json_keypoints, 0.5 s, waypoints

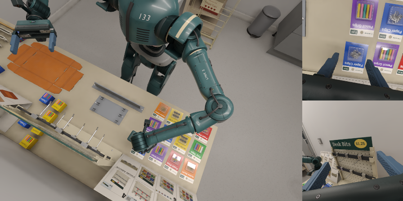R 483 -149 411, 65 76 1, 76 -65 1, 110. L 434 330 82, -16 -6 -99, -14 99 -4, 64. Base. Camera 542 391 878, -36 -19 -91, -63 77 9
{"right": {"points": [405.0, -240.2, 409.4, 433.8, -106.8, 410.2, 532.4, -191.4, 411.2]}, "left": {"points": [452.3, 337.8, 200.7, 427.8, 371.6, 80.7, 439.6, 288.8, 84.1]}, "base": [0.0, 0.0, 0.000]}

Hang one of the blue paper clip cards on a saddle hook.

{"right": {"points": [405.1, -240.2, 409.6, 433.9, -106.8, 410.5, 532.5, -191.3, 411.4]}, "left": {"points": [457.0, 347.8, 170.2, 421.0, 383.5, 53.1, 440.4, 299.0, 53.5]}}
